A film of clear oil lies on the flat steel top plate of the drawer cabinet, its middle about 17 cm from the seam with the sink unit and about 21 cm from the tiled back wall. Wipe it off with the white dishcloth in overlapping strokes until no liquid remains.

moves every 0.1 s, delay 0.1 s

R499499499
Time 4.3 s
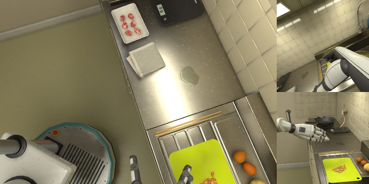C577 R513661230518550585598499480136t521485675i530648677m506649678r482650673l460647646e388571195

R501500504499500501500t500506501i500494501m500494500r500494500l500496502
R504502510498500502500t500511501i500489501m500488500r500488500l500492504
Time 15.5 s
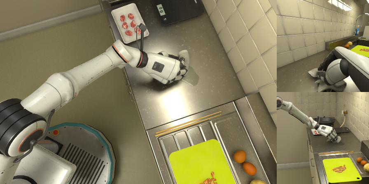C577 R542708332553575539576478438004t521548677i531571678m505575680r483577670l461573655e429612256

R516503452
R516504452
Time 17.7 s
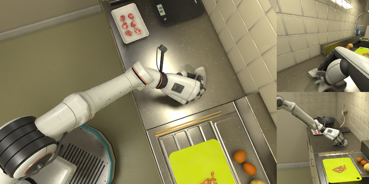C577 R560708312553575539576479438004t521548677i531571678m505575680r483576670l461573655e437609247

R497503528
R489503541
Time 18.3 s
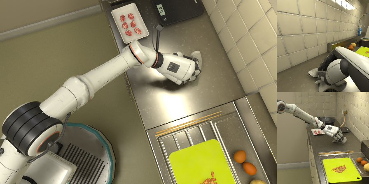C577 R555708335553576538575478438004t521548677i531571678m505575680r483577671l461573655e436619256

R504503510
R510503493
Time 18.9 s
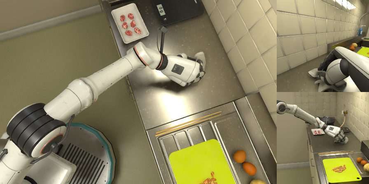C577 R561708328553575539576478438004t521548677i531571678m505575680r483575671l461573655e438620255

R512503461r500500501
R508504471
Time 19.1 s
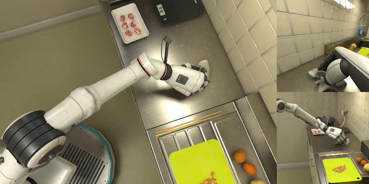C577 R565708319553575539576479438004t521548677i531571678m505575680r483575671l461573655e440616250

R504504484
hold
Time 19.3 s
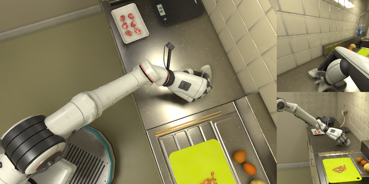C577 R566708314553575539576479438004t521548677i531571678m505575680r483573671l461573655e441613248

Rr500501501
R499503497
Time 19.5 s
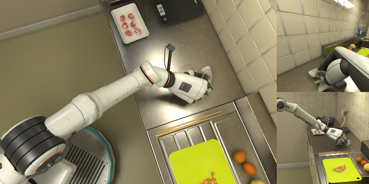C577 R566708314553575539576479438004t521548677i531571678m505575680r483573671l461573655e441613247

hold
hold
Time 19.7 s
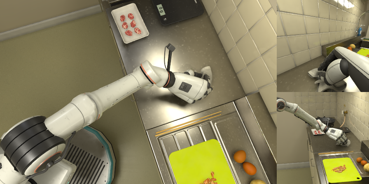C577 R566708313553575539576479438004t521548677i531571678m505575680r483573671l461573655e441613247

hold
R499503506
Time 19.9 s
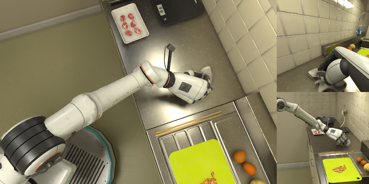C577 R566708313553575539576479438004t521548677i531571678m505575680r483573671l461573655e441613247

R497503516
R491503531
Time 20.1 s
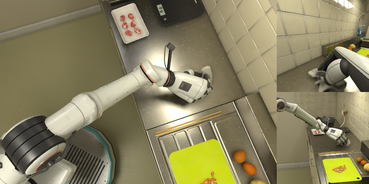C577 R566708315553575538575478438004t521548677i531571678m505575680r483575671l461573655e441613247

R486503543
R483503547
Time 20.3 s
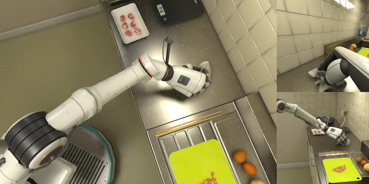C577 R564708322553576538576478438004t521548677i531571678m505575680r483575672l461573655e440616250

R482503545
R482503534
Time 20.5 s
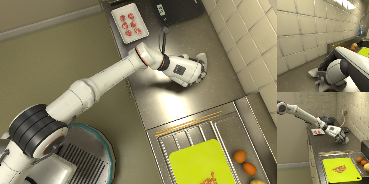C577 R561708332553576538575478438004t521548677i531571678m505575680r483575672l461573655e439621255

R484503521
R489504501
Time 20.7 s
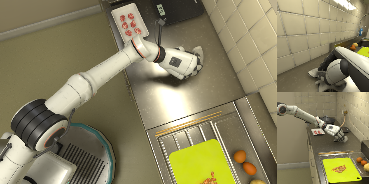C577 R558708339553576538575478438004t521548677i531571678m505575680r483576672l461573655e437624259

R495504485
R503503467
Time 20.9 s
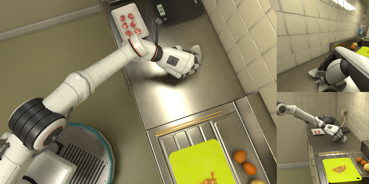C577 R556708338554575538575478438004t521548677i531571678m505575680r483575672l461573655e436624259

R510503455r499500500
R513503451r499500500
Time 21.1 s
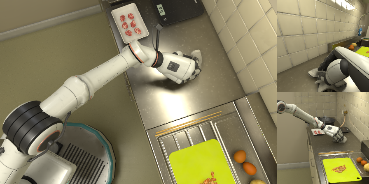C577 R557708331554575539576478438004t521548677i531571678m505575680r483574671l461573655e436619256

R513504452
R507504460
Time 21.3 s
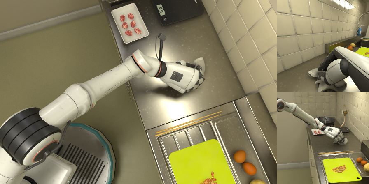C577 R560708321553575539576478438004t521548677i531571678m505575680r483573671l461573655e437615252

R499503472
R491504491
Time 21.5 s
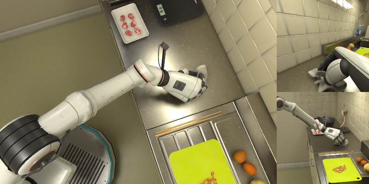C577 R561708314553575539576479438004t521548677i531571678m505575680r483573670l461573655e438611248

R486504507
R483504526
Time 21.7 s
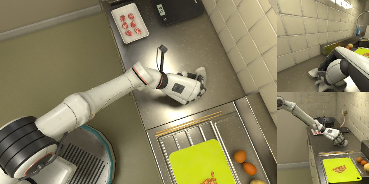C577 R559708313553575539576478438004t521548677i531571678m505575680r483575671l461573655e438609247

R481504540
R480504547
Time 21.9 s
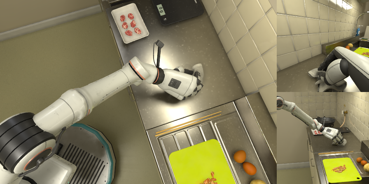C577 R556708319553575539576478438004t521548677i531571678m505575680r482575671l461573655e436610249

R481503546
R482503534
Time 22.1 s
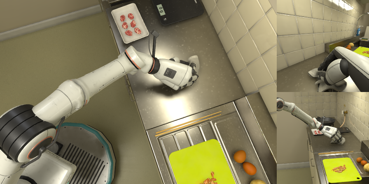C577 R552708329553576538575478438004t521548677i531571678m505575680r482575671l461573655e434613253

R483504520
R488504501
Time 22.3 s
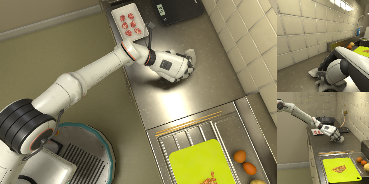C577 R549708336554576538575478438004t521548677i531571678m505575680r482575671l461573655e433617257

R494504484
R503504467
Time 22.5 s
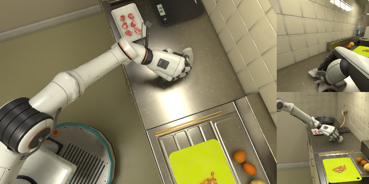C577 R546708335554575538575478438004t521548677i531571678m505575680r483574671l461573655e432616258

R510503456
R513503451
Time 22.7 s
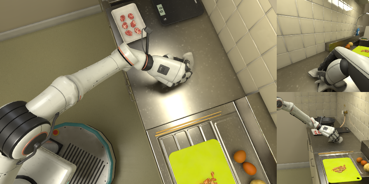C577 R547708328554575539576478438004t521548677i531571678m505575680r483573670l461573655e432612255

R513504451
R507504461
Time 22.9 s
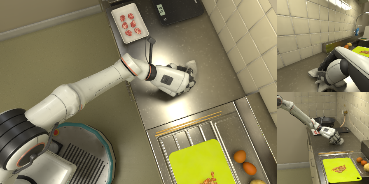C577 R550708318553575539576478438004t521548677i531571678m505575680r483573670l461573655e433608250

R500504473
R492504490
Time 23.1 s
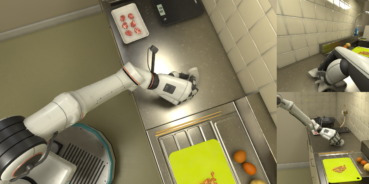C577 R552708311553575539576479438004t521548677i531571678m505575680r483573670l461573655e434605246

R487503507
R483504526
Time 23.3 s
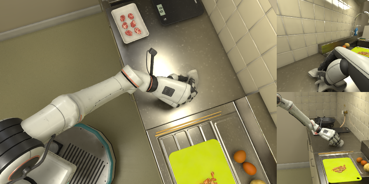C577 R550708310553575539576478438004t521548677i531571678m505575680r482575671l461573655e433603245

R482504540
R482504547
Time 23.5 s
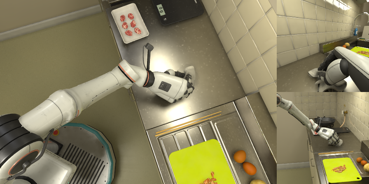C577 R547708316553575539576478438004t521548677i531571678m505575680r482575671l461573655e432604247

R483504546
R486504535
